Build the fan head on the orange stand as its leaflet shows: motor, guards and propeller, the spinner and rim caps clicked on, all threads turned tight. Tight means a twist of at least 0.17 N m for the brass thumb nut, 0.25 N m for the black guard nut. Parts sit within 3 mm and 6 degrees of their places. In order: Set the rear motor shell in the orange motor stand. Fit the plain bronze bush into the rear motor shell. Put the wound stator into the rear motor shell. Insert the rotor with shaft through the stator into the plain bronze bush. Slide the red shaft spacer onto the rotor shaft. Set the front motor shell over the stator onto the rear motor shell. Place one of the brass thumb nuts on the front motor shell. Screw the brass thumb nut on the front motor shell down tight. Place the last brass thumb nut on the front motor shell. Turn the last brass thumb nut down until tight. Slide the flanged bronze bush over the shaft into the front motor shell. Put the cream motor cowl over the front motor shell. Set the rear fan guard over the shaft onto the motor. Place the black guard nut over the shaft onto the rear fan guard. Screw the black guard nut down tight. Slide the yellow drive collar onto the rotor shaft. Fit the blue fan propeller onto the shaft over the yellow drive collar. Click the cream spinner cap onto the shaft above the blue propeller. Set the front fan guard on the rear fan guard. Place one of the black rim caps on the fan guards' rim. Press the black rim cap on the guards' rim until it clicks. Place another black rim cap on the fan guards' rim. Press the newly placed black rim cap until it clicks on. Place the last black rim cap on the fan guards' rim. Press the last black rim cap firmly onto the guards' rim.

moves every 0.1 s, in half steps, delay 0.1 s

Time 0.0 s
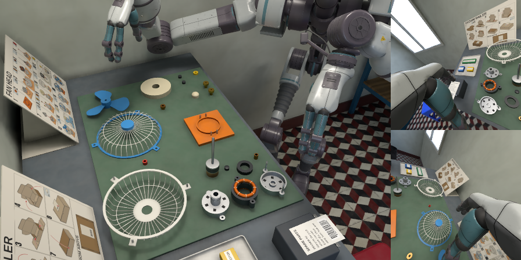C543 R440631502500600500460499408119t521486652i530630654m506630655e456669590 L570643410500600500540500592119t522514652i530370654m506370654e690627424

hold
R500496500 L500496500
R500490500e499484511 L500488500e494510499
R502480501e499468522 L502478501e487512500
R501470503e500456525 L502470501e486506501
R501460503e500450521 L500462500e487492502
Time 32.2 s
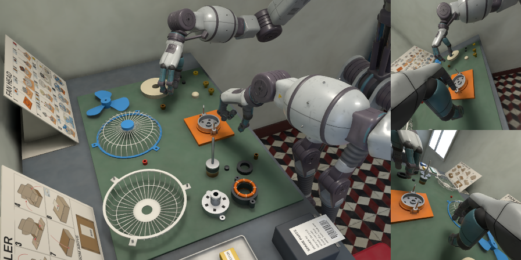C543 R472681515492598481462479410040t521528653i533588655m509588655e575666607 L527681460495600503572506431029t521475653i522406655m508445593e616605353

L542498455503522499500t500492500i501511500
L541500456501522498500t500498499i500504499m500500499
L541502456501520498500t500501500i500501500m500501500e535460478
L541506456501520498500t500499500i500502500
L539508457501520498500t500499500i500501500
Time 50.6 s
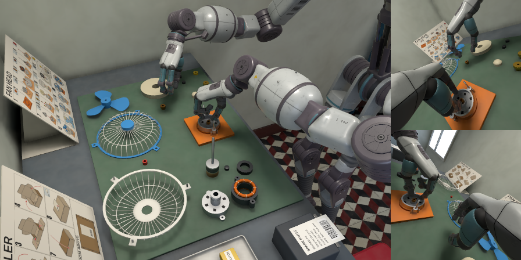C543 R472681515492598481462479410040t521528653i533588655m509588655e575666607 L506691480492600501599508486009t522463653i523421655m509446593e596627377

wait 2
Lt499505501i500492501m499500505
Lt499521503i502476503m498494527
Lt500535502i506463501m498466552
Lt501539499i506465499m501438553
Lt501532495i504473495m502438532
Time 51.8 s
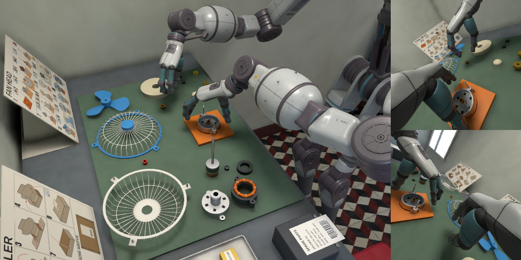C543 R472681515492598481462479410040t521528653i533588655m509588655e575666607 L506691480492600501599508486119t521514652i534371654m509370654e596627377

L510472469t500495501i500507501m500506500e512470470
L516456445500504500500t500492501m500510500
L522448430501508498500i500504500m500505500
L526442414499510497500t500495501i500504500m500505500
L528438406499510497500i500504500m500503500e560428426
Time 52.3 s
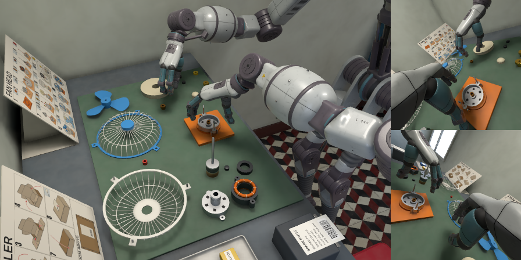C543 R472681515492598481462479410040t521528653i533588655m509588655e575666607 L510681469492600501598508482108t521507653i534379655m509379654e602619368

L529440402499510497500e567424425
L529444400501510498500e573424430
L530450398502510496500t500500499
L529450395500512496500t500502500m500501500
L531456394500512496500t500497500i500502500m500503500
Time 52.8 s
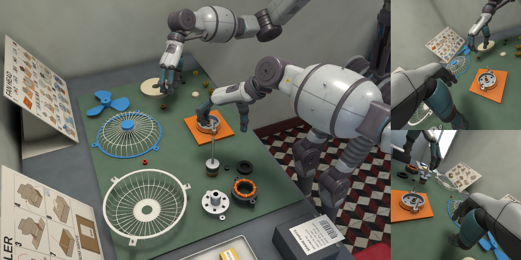C543 R472681515492598481462479410040t521528653i533588655m509588655e575666607 L518667444494600501596507473102t521504654i534382655m509381654e620602351

L532464393499512497500t500500499i500500499m500501500e591436458
L532476388499510497500t500497499m500499500e591442465
L531490387499512497500t500499500i500501500m500501500e588452472
L530522396500510496500t500499500i500499500m500499500e576472481
L526550409502510496500e558490488
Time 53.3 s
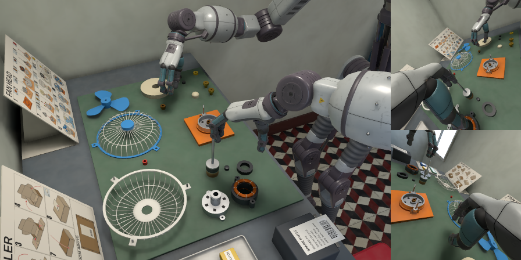C543 R472682515492598481462479410040t521528653i533588655m509588655e575666607 L527661416495600501593505463099t521502653i534383654m509383654e643587341

L518576437501506498500e533508497
L509588462
L503572486
L502554496498500499500
L500526500
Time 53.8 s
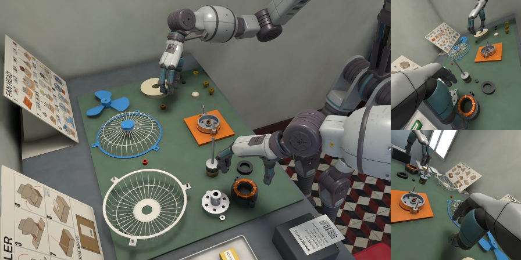C543 R472681515492598481462479410040t521528653i533588655m509588655e575666607 L531679405497600502591504460100t521502653i534382654m509382654e651589340

L500508500
hold
hold
L500516500
L502530501
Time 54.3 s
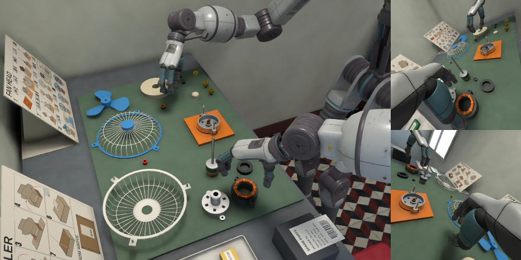C543 R472681515492598481462479410040t521528653i533588655m509588655e575666607 L531681405497600501592504460100t521502653i534382654m509382654e651591341

L504546502
L502550501
L502550501
L502546501
L500538500
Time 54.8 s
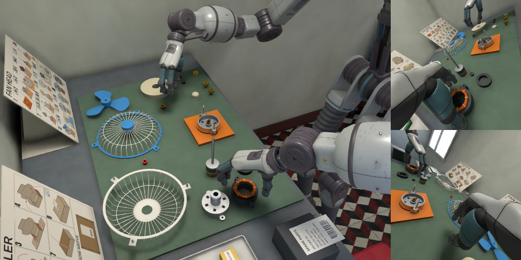C543 R472681515492598481462479410040t521528653i533588655m509588655e575666607 L531693405497600501591503460100t521502653i534382654m509382654e649595342

L500532500e489508503
L500518500e493502501
hold
L500500500
Lt500498500i500503500m500502500
Lt500495500i500507500m500505500
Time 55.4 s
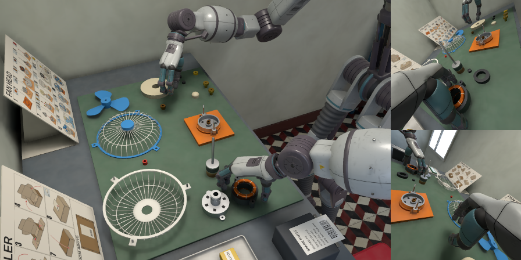C543 R472681515492598481462479410040t521528653i533588655m509588655e575666607 L531698405497600501591503460100t521502653i534382654m509382654e647598343

Lt500495500m500505500
Lt500495500i500507500m500505500
Lt500495500i500507500m500505500
Lt500495500i500507500m500505500
Lt500495500i500506500m500505500
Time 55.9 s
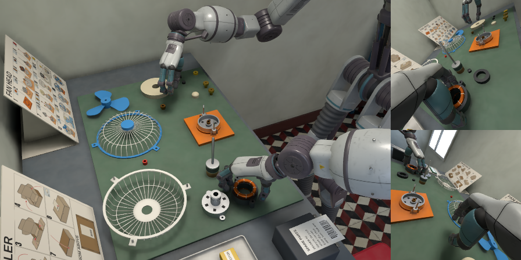C543 R472681515492598481462479410040t521528653i533588655m509588655e575666607 L531698405497600501591503460083t522495653i534393654m509390654e647598343

Lt500495500i500506500m500505500
Lt500495500i500501500m500505500
Lt500501500m500505500
Lt500501500m500505500
Lt500496500i500503500m500501500
Lt500487500i499506500m500503499
Lt501481499i499509500m500507499
